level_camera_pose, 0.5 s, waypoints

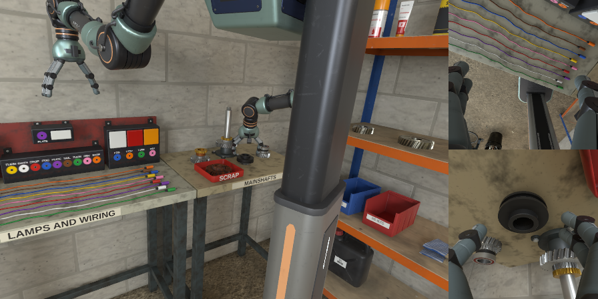R 127 377 1209, 1 91 41, -100 2 -1, 92, tips 0 -55 145, 12 54 147, -12 54 146. L -464 110 865, 0 100 0, 60 0 80, 126, tips 0 75 145, 12 -74 147, -12 -74 147. Base. Camera 449, 2 30 95, 100 -6 0
R532594552501591541400502499092t500500500i500500500m500500500 L384527466500600500560500580126t500500500i500500500m500500500 B500500500

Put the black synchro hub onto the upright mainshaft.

R532602556501591541400502499091t500503500i500498500m500498500
